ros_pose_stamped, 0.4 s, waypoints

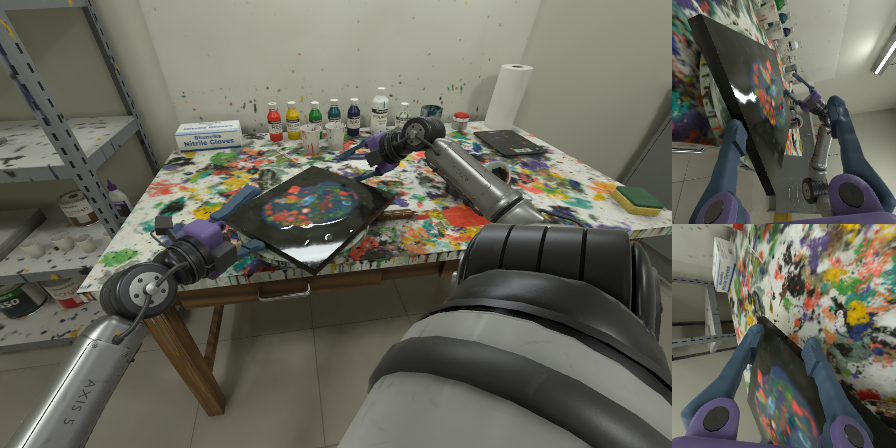R 459 -641 859, 81 1 -59, -59 3 -81, 50. L 458 -319 885, 14 -98 -12, 1 -12 99, 100. Camera 91 -69 1203, 47 -64 -62, -81 -59 0
right_pose: {position: {x: 0.4590, y: -0.6405, z: 0.8587}, orientation: {x: -0.623, y: 0.637, z: -0.312, w: 0.330}}
right_gripper: {position: 0.0496}
left_pose: {position: {x: 0.4584, y: -0.3190, z: 0.8849}, orientation: {x: 0.747, y: 0.051, z: 0.048, w: 0.661}}
left_gripper: {position: 0.1000}

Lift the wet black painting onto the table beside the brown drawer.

right_pose: {position: {x: 0.4598, y: -0.6225, z: 0.8580}, orientation: {x: -0.622, y: 0.638, z: -0.305, w: 0.336}}
left_pose: {position: {x: 0.4565, y: -0.3380, z: 0.8846}, orientation: {x: 0.741, y: 0.051, z: 0.047, w: 0.667}}
